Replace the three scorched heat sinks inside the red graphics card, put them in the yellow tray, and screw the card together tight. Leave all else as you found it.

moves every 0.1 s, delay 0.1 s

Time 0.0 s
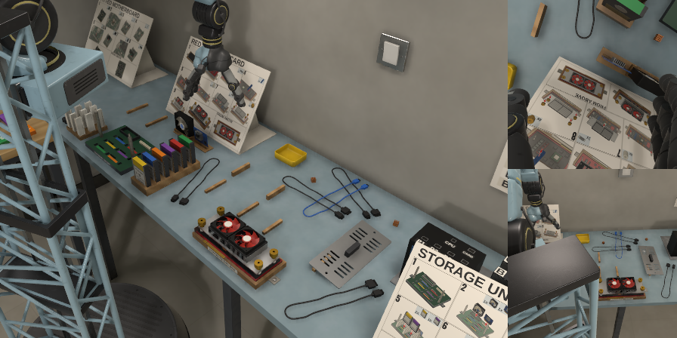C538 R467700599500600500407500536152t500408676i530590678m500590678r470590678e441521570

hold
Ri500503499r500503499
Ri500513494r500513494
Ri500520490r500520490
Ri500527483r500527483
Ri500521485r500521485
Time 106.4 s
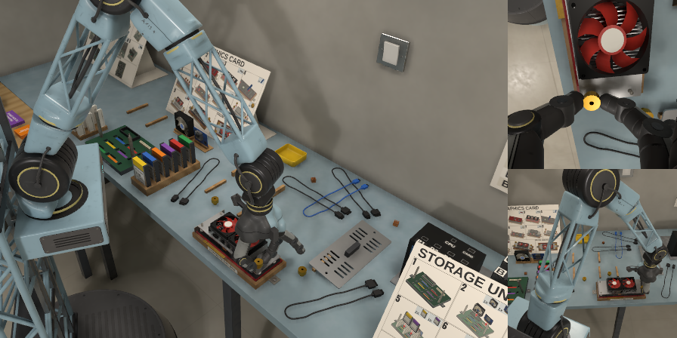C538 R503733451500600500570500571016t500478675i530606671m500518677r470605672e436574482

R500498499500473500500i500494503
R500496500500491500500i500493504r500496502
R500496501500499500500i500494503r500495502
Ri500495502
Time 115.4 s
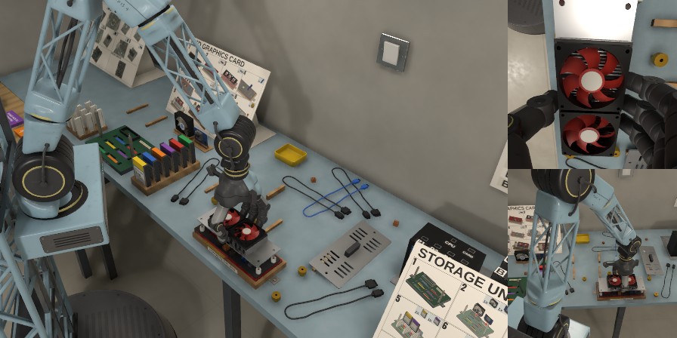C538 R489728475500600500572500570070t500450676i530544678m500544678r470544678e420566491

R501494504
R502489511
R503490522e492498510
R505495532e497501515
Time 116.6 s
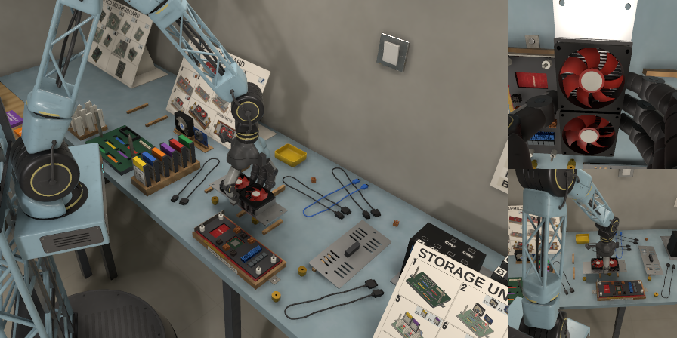C538 R496724510500600499572501570070t500450676i530543678m500544678r470544678e419568504

R506502537
R506504537
R507506537501500499500e506509520
R506509536
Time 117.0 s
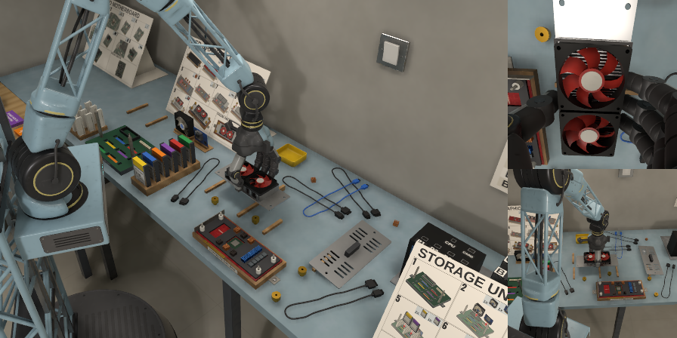C538 R498726527500600499572501569070t500450676i530543678m500544678r470544678e421570511

R506510535
R506512534
R506512534
R506512530
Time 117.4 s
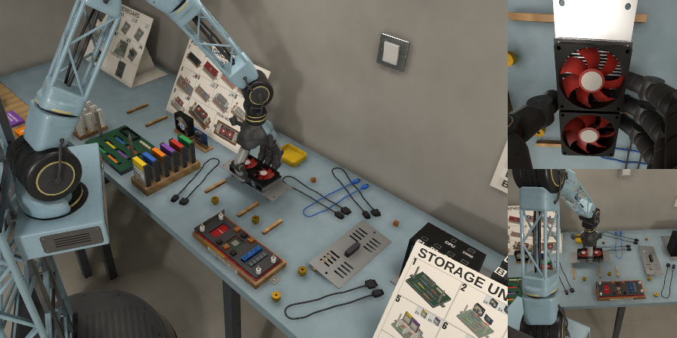C538 R501732544500600499572501570070t500450676i530543678m500544678r470544678e426577523

R504511520
R502510510
R500506502
hold
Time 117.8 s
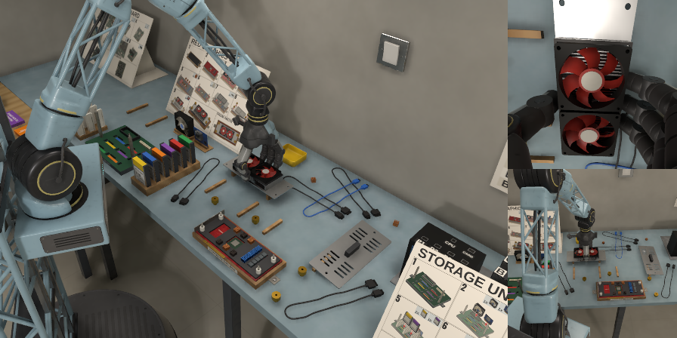C538 R502737549500600499572500570070t500450676i530543678m500544678r470544678e429580527

R499498499
hold
hold
hold
R500500500
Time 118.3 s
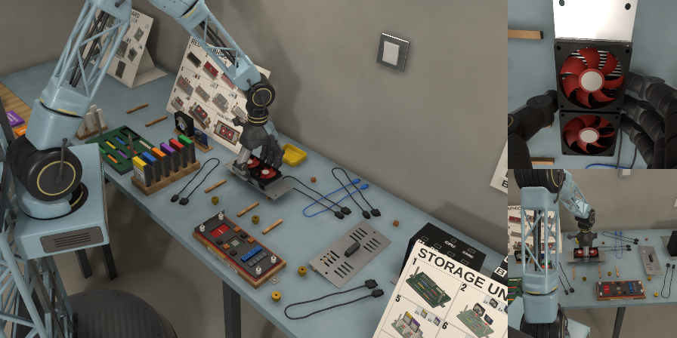C538 R502737549500600500572500570070t500450676i530543678m500544678r470544678e429580527

R500502500
R500503500
R500504500
R500504500
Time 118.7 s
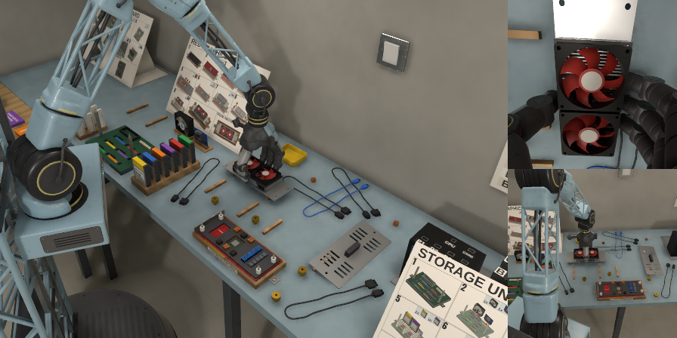C538 R502739549500600500572500570070t500450676i530543678m500544678r470544678e430581527

R500504500
R500503499
R500498500
hold
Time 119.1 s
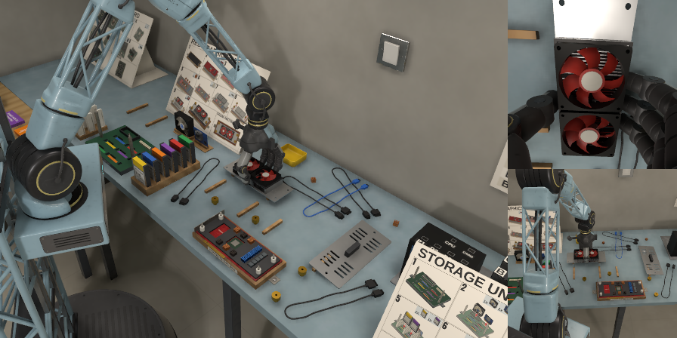C538 R502740549500600500572500570070t500450676i530543678m500544678r470544678e431581528

hold
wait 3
R499499499t500517498i500490499m500490499r500490499
Rt500505500i500497500m500497500r500497500
Rt500499500i500501500m500501500r500501500
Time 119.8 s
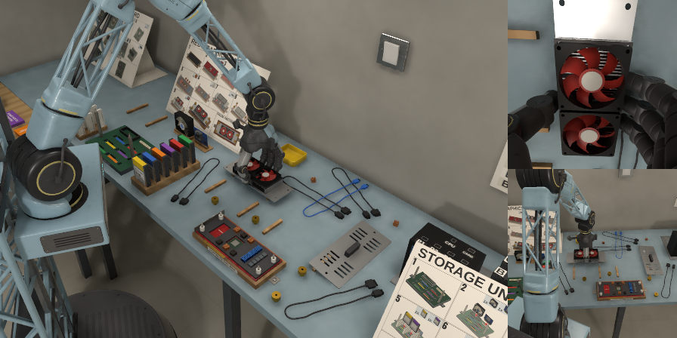C538 R502740549500600500572500570072t500449676i530544678m500544678r470545678e431581527

hold
R500499500t500499500
R500498500i500501500m500501500r500501500
R500493500t500497500i500503500m500503500r500503500
R500487499t500493500i500509500m500509500r500508500
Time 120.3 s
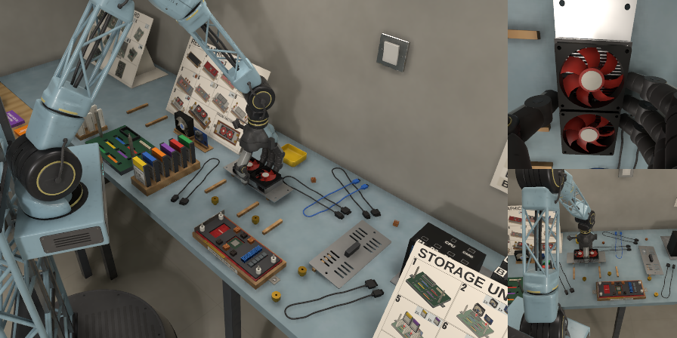C538 R502739549500600500572500570076t500447676i530546678m500546678r470547678e430581527

R499478494t500490500i500511500m500511500r500511500
R497473489i500510500m500510500r500510500
R495473483t500496500
R494478480t500499500
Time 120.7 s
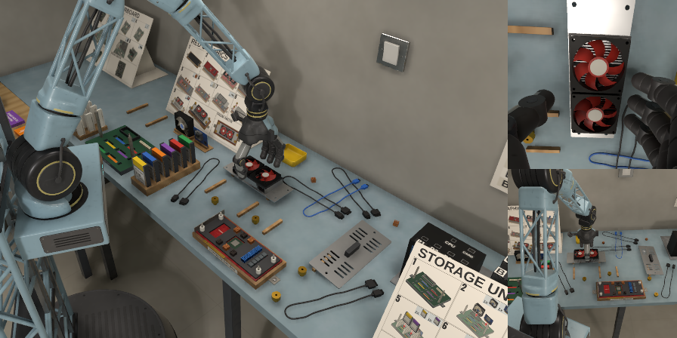C538 R501728545501600500572500570096t500439676i530558678m500558678r470558678e424575521

R495484483t500501500
R496489488
R499495494
hold
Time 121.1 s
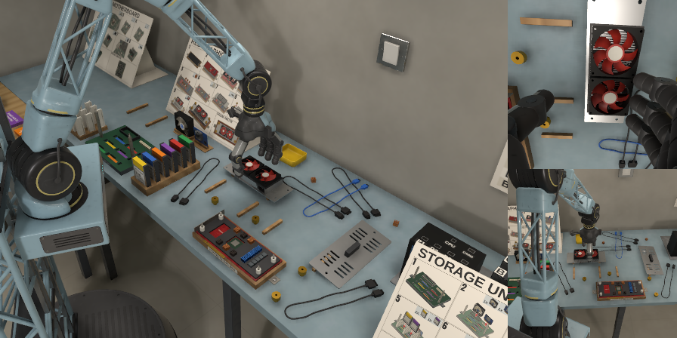C538 R499723540501600500572500570096t500439676i530558678m500559678r470558678e420572517

hold
hold
R500499500
Rt500495502i500510500m500505501r500510500
Rt500486503i500527498m500515502r500527498
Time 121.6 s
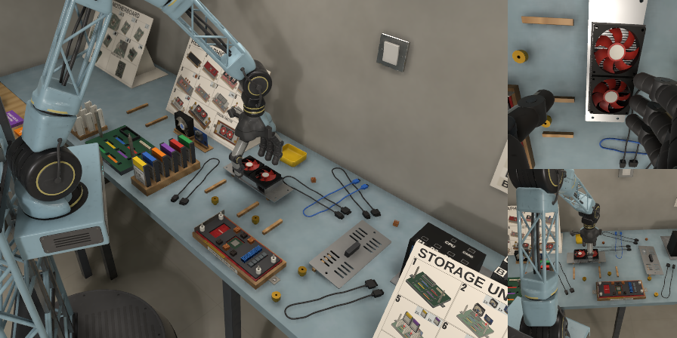C538 R500723539500600500572500570096t500439676i530558678m500559678r470558678e420572517

Rt500477502i500552487m500525501r500552487
Rt500474499i500548483m500525499r500548483
Rm500516498
Rt500490497i500513491r500513491
